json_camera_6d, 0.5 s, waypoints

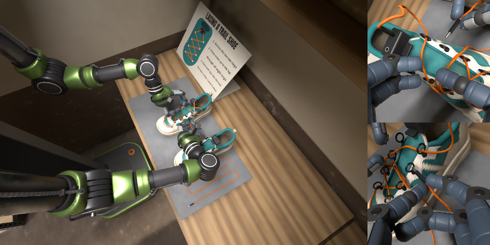R 28 10 753, 7 -52 85, 94 32 12, 0, tips 0 -8 145, 12 6 145, -12 -21 97. L -8 -68 767, 71 35 62, -53 84 13, 14, tips 0 16 129, 12 -15 131, -12 -15 131. Base. Camera 800, 0 -41 -91
{"right": {"position": [0.028, 0.010, 0.753], "rotation": [0.329, -0.796, -0.508, 0.942, 0.316, 0.116], "gripper": 0.000, "thumb": [0.000, -0.008, 0.145], "index": [0.012, 0.006, 0.145], "middle": [-0.012, -0.021, 0.097]}, "left": {"position": [-0.008, -0.068, 0.767], "rotation": [0.470, 0.420, -0.776, -0.531, 0.837, 0.132], "gripper": 0.014, "thumb": [0.000, 0.016, 0.129], "index": [0.012, -0.015, 0.131], "middle": [-0.012, -0.015, 0.131]}, "base": [0.000, 0.000, 0.000]}

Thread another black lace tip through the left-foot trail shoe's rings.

{"right": {"position": [0.029, 0.012, 0.764], "rotation": [0.248, -0.801, -0.545, 0.967, 0.237, 0.092], "gripper": 0.000, "thumb": [0.000, -0.008, 0.145], "index": [0.012, 0.005, 0.145], "middle": [-0.012, -0.021, 0.098]}, "left": {"position": [-0.004, -0.060, 0.772], "rotation": [0.625, 0.573, -0.531, -0.600, 0.787, 0.144], "gripper": 0.015, "thumb": [0.000, 0.017, 0.129], "index": [0.012, -0.015, 0.131], "middle": [-0.012, -0.015, 0.131]}, "base": [-0.001, 0.000, 0.001]}
